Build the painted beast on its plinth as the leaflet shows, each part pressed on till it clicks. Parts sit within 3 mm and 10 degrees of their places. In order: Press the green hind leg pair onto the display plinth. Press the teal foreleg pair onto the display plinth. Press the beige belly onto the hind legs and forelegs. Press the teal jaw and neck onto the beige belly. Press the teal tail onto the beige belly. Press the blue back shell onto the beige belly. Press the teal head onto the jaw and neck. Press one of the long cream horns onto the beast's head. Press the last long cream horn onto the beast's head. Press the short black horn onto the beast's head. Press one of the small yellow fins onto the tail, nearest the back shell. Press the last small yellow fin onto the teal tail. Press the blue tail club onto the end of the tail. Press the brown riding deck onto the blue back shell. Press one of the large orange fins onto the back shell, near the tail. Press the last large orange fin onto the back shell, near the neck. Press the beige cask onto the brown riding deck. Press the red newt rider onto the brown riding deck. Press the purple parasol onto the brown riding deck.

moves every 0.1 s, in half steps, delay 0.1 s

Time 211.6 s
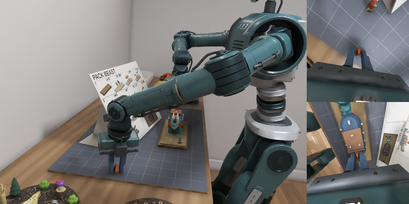C516 R528591531501600499401501513011e535523605 L477614440494598520595499531021e539526397

hold
hold
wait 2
R500500500
R500504500498500501510
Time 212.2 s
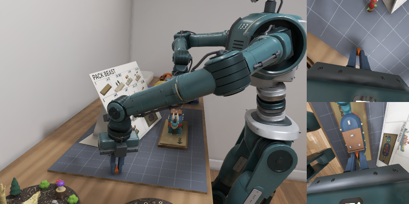C516 R528591531501600500401501513011e535523605 L477614440494598520595499531011e539526397

R502502499498500501506
R502500499500500500500
hold
R501500502 L500498500
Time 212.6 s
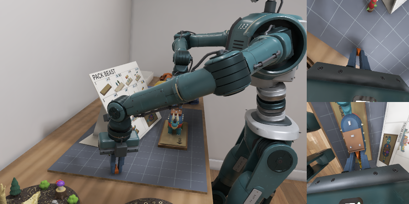C516 R528591531500600499401500513017e535523605 L477614440494598520595499531011e539526397

R501486502 L500486500
R501472502500502500500 L501470502
R502472508500512500500 L505456506e506476490
R502478517500526500483 L511448517500502500500
